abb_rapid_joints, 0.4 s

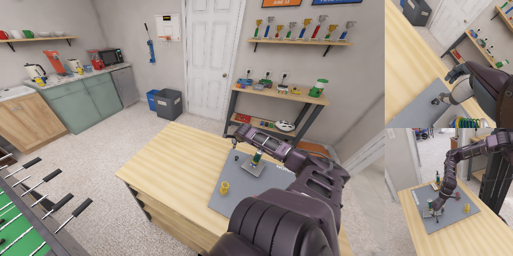R joints -37 67 32 96 39 -63 60, 341 -587 138, -1 -1 -100, 54 -84 0, 30, tips 13 19 104, 20 61 105, 5 62 105, -9 34 55, -18 33 50. Torso joints 814. Base. Head -42 38. Camera 114 -62 672, 58 -52 -62, -67 -74 0
MoveAbsJ [-37.5,67.4,31.9,95.8,39.3,-63.3,59.7], vmax, fine, tool0;
g_MoveTo 30.2;
Set_thumb [13.0,18.6,104.3];
Set_index [19.9,60.9,105.0];
Set_middle [5.0,62.0,104.8];
Set_ring [-8.7,33.9,55.2];
Set_little [-17.8,32.8,50.1];
Set_torso [813.5];
Set_base [0.0,0.0,0.0];
Set_head [-42.0,38.2];

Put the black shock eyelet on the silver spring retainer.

MoveAbsJ [-33.3,63.7,23.4,89.7,32.0,-61.3,70.7], vmax, fine, tool0;
g_MoveTo 23.1;
Set_thumb [13.1,24.0,103.9];
Set_index [19.9,56.9,105.0];
Set_middle [5.0,58.0,104.8];
Set_ring [-8.9,34.0,55.5];
Set_little [-17.6,33.0,50.3];
